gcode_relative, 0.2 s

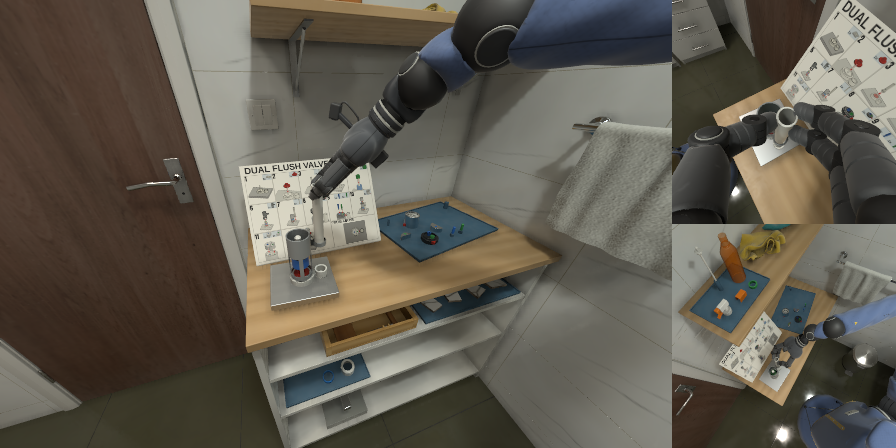R 573 180 275, 4 67 -74, 100 -2 4, 13, tips 0 -18 175, 15 19 177, -15 17 177. Base. Head 16 31. Camera 142 21 460, 83 24 -51, 27 -96 0

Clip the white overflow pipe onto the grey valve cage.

G91 G1 X-0.1 Y-0.2 Z-5.2 A-0.4 B-0.1 C0.0 S0.1
